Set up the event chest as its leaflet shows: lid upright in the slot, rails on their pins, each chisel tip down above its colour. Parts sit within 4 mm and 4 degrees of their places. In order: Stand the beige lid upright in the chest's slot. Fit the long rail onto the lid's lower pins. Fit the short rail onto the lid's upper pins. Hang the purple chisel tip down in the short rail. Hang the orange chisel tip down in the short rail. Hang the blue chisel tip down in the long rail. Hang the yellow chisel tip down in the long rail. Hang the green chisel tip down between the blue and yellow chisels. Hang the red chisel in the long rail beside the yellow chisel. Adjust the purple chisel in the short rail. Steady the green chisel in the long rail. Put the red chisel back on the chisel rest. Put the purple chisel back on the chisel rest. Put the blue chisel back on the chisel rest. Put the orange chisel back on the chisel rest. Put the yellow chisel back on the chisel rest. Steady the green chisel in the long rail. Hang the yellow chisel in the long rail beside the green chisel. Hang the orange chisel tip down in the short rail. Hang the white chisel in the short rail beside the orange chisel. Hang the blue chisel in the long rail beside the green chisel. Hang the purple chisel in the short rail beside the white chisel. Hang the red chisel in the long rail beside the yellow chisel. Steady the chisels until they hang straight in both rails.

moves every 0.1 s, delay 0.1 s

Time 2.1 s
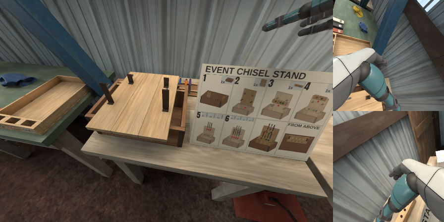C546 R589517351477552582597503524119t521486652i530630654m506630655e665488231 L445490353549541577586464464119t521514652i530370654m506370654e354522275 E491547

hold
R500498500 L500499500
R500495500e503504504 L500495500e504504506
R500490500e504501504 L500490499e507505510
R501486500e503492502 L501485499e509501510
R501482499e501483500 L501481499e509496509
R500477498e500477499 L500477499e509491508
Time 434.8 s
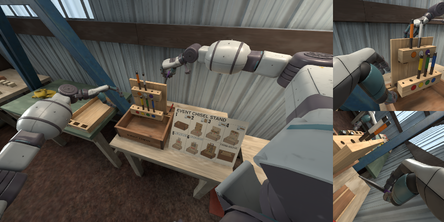C543 R503590442491587548404479518008t521543654i530572655m506570655e624544347 L416619403563577504462535414069t521487653i530398654m506397654e377593269 E468544

R489443480517499496500
R486445476519499495500
R481452469520499495500
R478461463521499494500
R475474456522499494500
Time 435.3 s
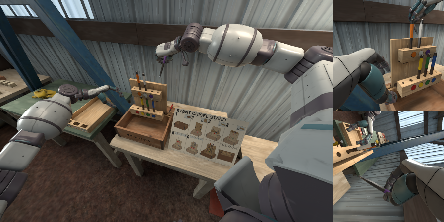C543 R496563431496568573402483511008t521543654i530572655m506570655e627539344 L416619403563577504462535414069t521487653i530398654m506397654e377593269 E468544

R473486451523499493500e495499505
R471500447523498493500
R471509446524497493500
R474519450524497494500
R478523459523497494500
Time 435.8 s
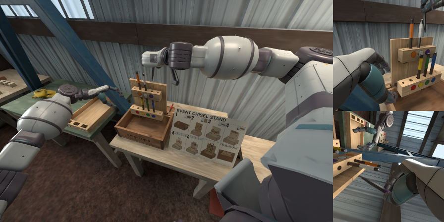C543 R483558406500534594400492502008t521543654i530572655m506570655e623540347 L416619403563577504462535414069t521487653i530398654m506397654e377593269 E468544

R485524473521498494500
R492523487518498495500e490514506
R499520500512498497500
R502516508507498498500
R504512510
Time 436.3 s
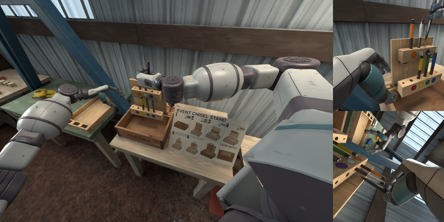C543 R477568398498505600400500498008t521543654i530572654m506570655e617549352 L416619404563577504462535414069t521487653i530398654m506397654e377593269 E468544

R503508508501500499500
hold
R500501502
hold
hold
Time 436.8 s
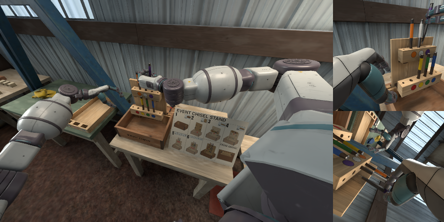C543 R478571401498503600400502497008t522543654i530572654m506570655e618550351 L416620404563577504462535414069t521487653i530398654m506397654e377593269 E468544

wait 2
R500499499499500499500
hold
R499500499497500498500
R500501498496500497500
R500500498496500496500
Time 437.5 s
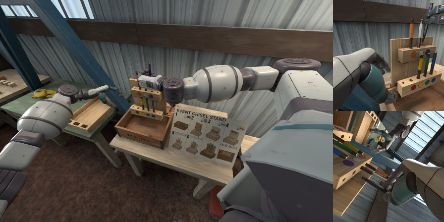C543 R478572401498505600400503497008t522543654i530572654m506570655e618549351 L416619404563577504462535414069t521487653i530398654m506397654e377593269 E468544

R500501498496500496500
R499504499
R499506500
R500509500499500499500
R500509500
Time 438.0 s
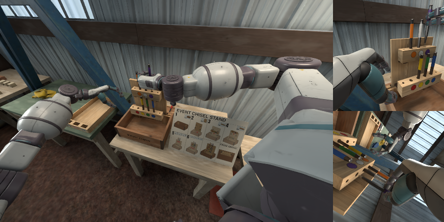C543 R478573400498511599400508497008t522543654i530572654m506570655e617548351 L416620404563577504462535414069t521487653i530398654m506397654e377593269 E468544

R500511500500500500500
R500513500
R500515500
R500514500
R500512500
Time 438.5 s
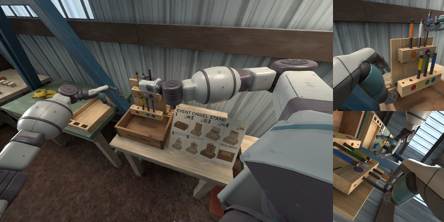C543 R478579400498511599400508497008t522543654i530572654m506570655e617551351 L416620404563577504462535414069t521487653i530398654m506397654e377593269 E468544

R500509500e499500501
R500504500
hold
hold
R501504499t499506498i500498499m500496498
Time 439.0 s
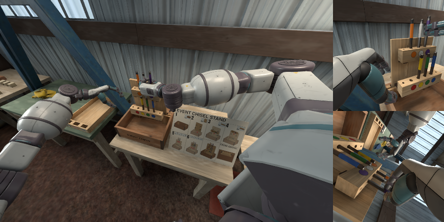C543 R478583400498511599400508497008t522543654i530572654m506570655e616551352 L416619403563577504462535414069t521487653i530398654m506397654e377593269 E468544

R501507499t499505498
R500508499500500499500t500505499i500499500m500497499
R499506500t500504499
Rm500498499
R500502500t499504499
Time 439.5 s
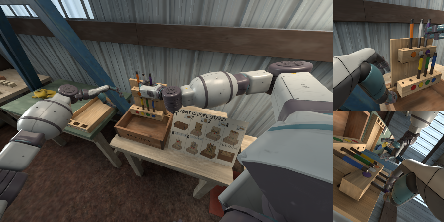C543 R478586400498511599400509497009t522543653i530573655m506571655e616552352 L416619403563577504462535414069t521487653i530398654m506397654e377593269 E468544

hold
R501501500t499503499i500499499
Rt500501500i500499500m500499500
Rt500499500i500501500m500501500
hold
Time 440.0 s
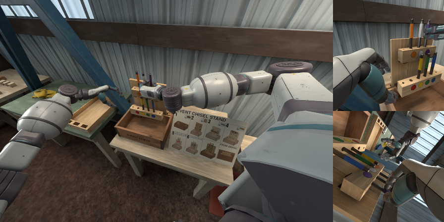C543 R478587400498511599400509497010t522542654i530573655m505571655e616553352 L416619403563577504462535414069t521487653i530398654m506397654e377593269 E468544

Rt500499500i500501500m500501500
Rt500499500i500502500m500502500
Rt500497500i500503500m500503500
Rt500496500i500505500m500506500
Ri500503500
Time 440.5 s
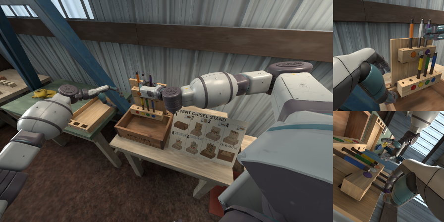C543 R478587400498511599400509497015t522539654i530576655m505574655e616553352 L416619403563577504462535414069t521487653i530398654m506397654e377593269 E468544

hold
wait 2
R500500499t500501500
R500499493
R500499487
R500498485i499500500
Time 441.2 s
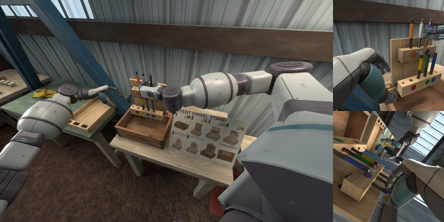C543 R478587399498511599400509497020t522538654i530578655m505578655e616553352 L416619403563577504462535414069t521487653i530398654m506397654e377593269 E468544

R500498486
R500499491
hold
R500500500
hold
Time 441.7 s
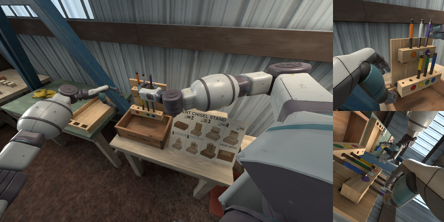C543 R478586393498511599400509497020t522538654i529578655m505578655e616553352 L416619403563577504462535414069t521487653i530398654m506397654e377593269 E468544

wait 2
R500495501500498500500
R499489501500496500500
R499485501500495500500
R498486500500495500500
R499489501500496500500
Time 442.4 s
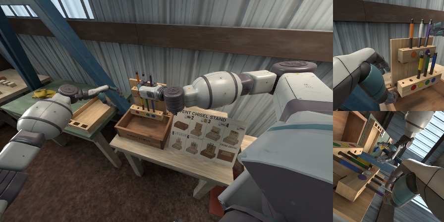C543 R478582394494511599401509493020t522538654i529578655m505578655e618552350 L416619403563577504462535414069t521487653i530398654m506397654e377593269 E468544

R499492502500497500500
R499496501
R499498500
hold
hold
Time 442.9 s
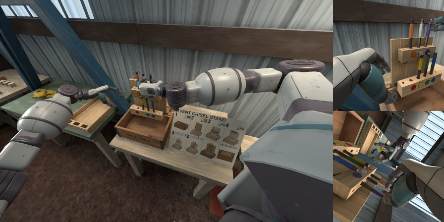C543 R477579394490511599401509489020t522538654i529578655m505578655e620550349 L416619403563577504462535414069t521487653i530398654m506397654e377593269 E468544

hold
R498500504
R496500507
R495500508e495497504
R496500506
hold
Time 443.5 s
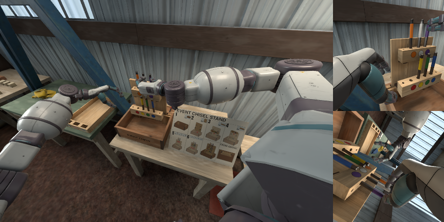C543 R476579396490511599401509489020t522538654i529578655m505578655e619550350 L416619403563577504462535414069t521487653i530398654m506397654e377593269 E468544

hold
hold
hold
R501500497
R502500493
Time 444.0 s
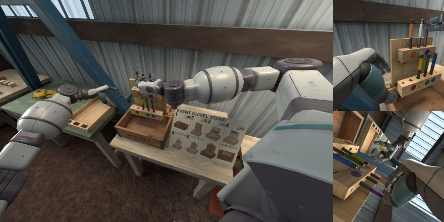C543 R475579397490511599401509489020t522538654i529578655m505578655e618549350 L416619403563577504462535414069t521487653i530398654m506397654e377593269 E468544

R503499486
R503498481
R502498485
hold
hold
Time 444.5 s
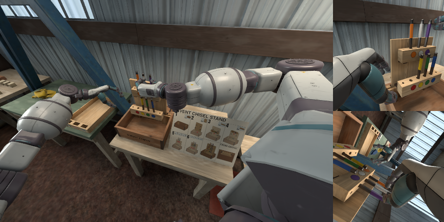C543 R477578390490511599401509489020t522538654i529578655m505578655e619550350 L416619403563577504462535414069t521487653i530398654m506397654e377593269 E468544

hold
hold
R500493500499501499500i500499500m501499500
R500483502
R501469504497502498500m500499500
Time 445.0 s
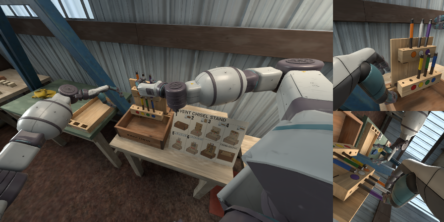C543 R477576390490512599401510489019t522538654i529578655m506578655e619549350 L416619403563577504462535414069t521487653i530398654m506397654e377593269 E468544

R502458507495503496500e498476502
R503446509493504494500e495469504
R503439513492505494500e492466505
R505440516489506494500e490467505
R507443519487507495500
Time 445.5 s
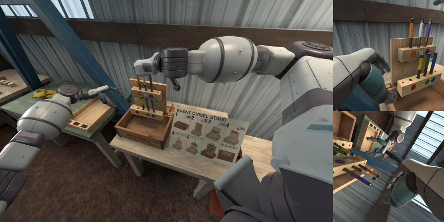C543 R479552395497522597402517494019t522538654i529577655m506577655e618537351 L416620403563577504462535414069t521487653i530398654m506397654e377593269 E468544

R510456522484508496500
R512472525482508497500
R514492528480508499500
R515510530479508501500
R517529531478509503500
